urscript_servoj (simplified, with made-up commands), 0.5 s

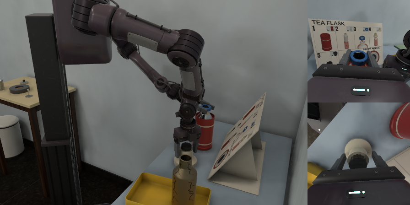R joints 74 24 -127 81 -46 -8 -137, 431 -150 55, 0 0 -100, 96 27 0, 81. L joints 36 30 -82 75 14 16 -131, 563 -43 202, 56 -81 -15, -82 -57 0, 49. Torso joints 926. Base. Camera 103 -1059 682, 18 91 -38, 98 -19 1
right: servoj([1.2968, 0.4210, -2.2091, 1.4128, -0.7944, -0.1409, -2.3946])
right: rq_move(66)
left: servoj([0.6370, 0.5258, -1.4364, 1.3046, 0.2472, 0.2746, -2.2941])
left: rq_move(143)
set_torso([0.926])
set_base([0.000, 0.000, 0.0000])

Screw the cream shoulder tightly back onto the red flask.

right: servoj([1.2967, 0.4193, -2.2109, 1.4165, -0.7959, -0.1514, -2.3899])
right: rq_move(145)
left: servoj([0.6367, 0.5260, -1.4364, 1.3055, 0.2463, 0.2732, -2.2930])
left: rq_move(1)
set_base([0.000, 0.000, -0.0002])
